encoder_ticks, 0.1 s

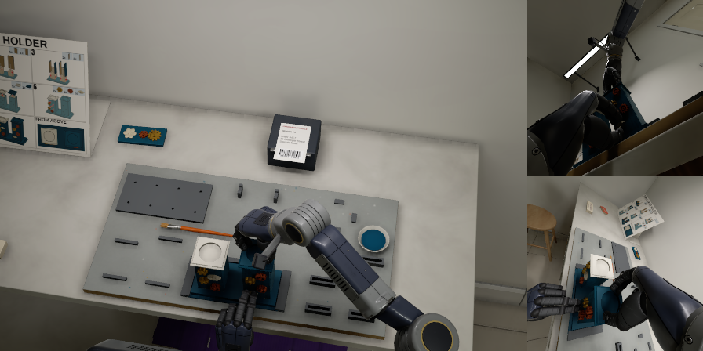R joints 35 88 -70 90 91 -74 -6, 509 -52 186, 0 0 -100, 50 87 0, 42, tips 15 19 125, 24 76 125, 7 76 125, -10 40 66, -21 39 59. L joints 12 19 -91 69 -110 -89 117, 462 -42 55, 100 -1 1, 1 -1 -100, 13, tips 14 -32 124, 24 -60 126, 7 -60 125, -10 -40 59, -21 -39 54. Torso joints 488. Base. Camera -311 -239 1621, 57 12 -81, 18 -98 -2
2444,3044,1256,3071,3081,1211,1983,42,15,19,125,24,76,125,7,76,125,-10,40,66,-21,39,59,2179,2269,1013,2833,793,1035,3384,13,14,-32,124,24,-60,126,7,-60,125,-10,-40,59,-21,-39,54,488,0,0,2048

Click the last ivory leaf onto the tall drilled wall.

2450,3031,1247,3077,3074,1219,1982,44,17,17,125,24,76,125,6,76,125,-10,40,66,-21,39,59,2187,2261,1004,2840,787,1032,3378,21,15,-26,125,24,-64,125,6,-63,125,-10,-40,63,-21,-39,57,487,0,0,2048
